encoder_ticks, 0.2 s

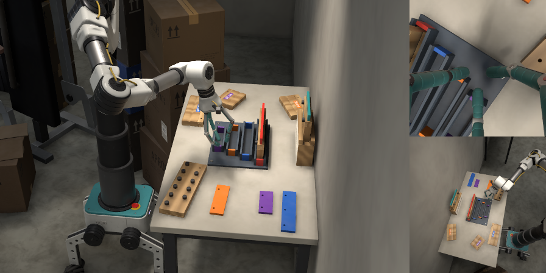R joints 53 63 -79 126 49 -75 -115, 501 -266 109, 26 0 -97, -97 -1 -26, 26, tips 0 -19 200, 17 10 199, -16 10 200. Torso joints 521. Base. Camera 670 -2068 1381, -10 82 -57, 99 13 0
2646,2769,1148,3484,2606,1189,745,26,0,-19,200,17,10,199,-16,10,200,521,0,0,2048

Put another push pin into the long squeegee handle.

2687,2793,1147,3470,2796,1124,677,26,0,-19,200,17,10,199,-16,10,200,522,0,0,2048
